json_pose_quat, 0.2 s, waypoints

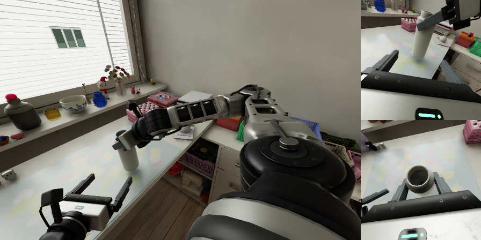R 474 -264 161, 78 9 -62, 11 -99 0, 61. L 412 -157 110, 49 -85 -21, -87 -50 0, 110. Camera 92 -73 473, 50 -70 -51, -82 -58 0
{"right": {"position": [0.474, -0.264, 0.161], "rotation": [0.025, -0.898, -0.049, -0.436], "gripper": 0.061}, "left": {"position": [0.412, -0.157, 0.110], "rotation": [0.314, 0.674, -0.389, 0.545], "gripper": 0.110}}

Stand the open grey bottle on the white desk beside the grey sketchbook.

{"right": {"position": [0.473, -0.282, 0.167], "rotation": [0.018, -0.899, -0.035, -0.437], "gripper": 0.051}, "left": {"rotation": [0.314, 0.673, -0.388, 0.545]}}
